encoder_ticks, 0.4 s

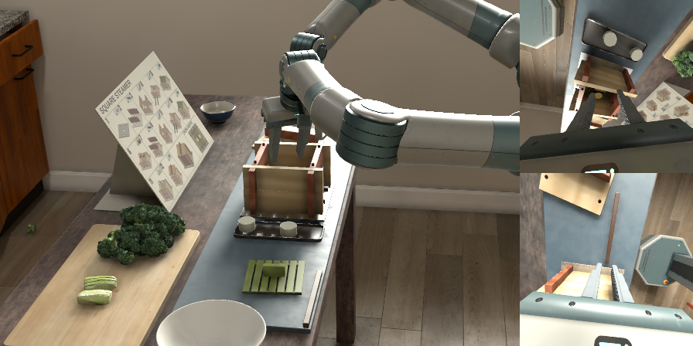R joints 117 24 -121 98 -67 69 153, 616 -118 90, 0 0 -100, -100 1 0, 23. L joints 108 37 -98 104 103 -64 5, 639 80 172, 21 -39 -90, 88 48 -1, 51. Torso joints 625. Base. Camera 303 1793 976, 20 -88 -44, -98 -20 -5
3381,2319,668,3159,1287,2834,3789,23,3281,2473,938,3234,3216,1319,2109,51,625,0,0,2048

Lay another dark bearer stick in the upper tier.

3349,2315,649,3169,1253,2797,3807,23,3335,2491,885,3235,3199,1240,2291,51,625,0,0,2048
